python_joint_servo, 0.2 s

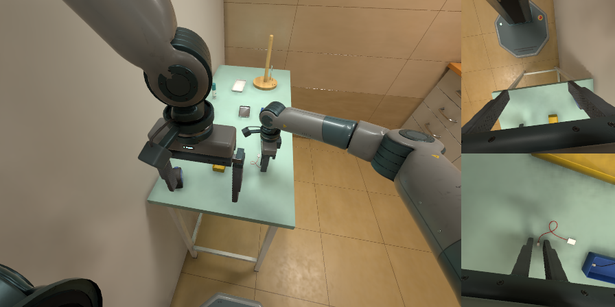R joints 76 13 -92 76 -103 82 -33, 661 -24 863, 0 0 -100, 99 12 0, 22. L joints 157 11 -142 143 136 -33 73, 344 115 1139, 0 0 -100, 0 100 0, 128. Torso joints 772. Camera 134 15 1497, 66 13 -74, 19 -98 0
right.servo_j([1.320, 0.232, -1.606, 1.322, -1.790, 1.425, -0.577])
right.gripper.move(0.022)
left.servo_j([2.741, 0.194, -2.470, 2.494, 2.366, -0.578, 1.277])
left.gripper.move(0.128)
torso.move(0.772)

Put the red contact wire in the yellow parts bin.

right.servo_j([1.319, 0.230, -1.607, 1.318, -1.789, 1.424, -0.579])
right.gripper.move(0.000)
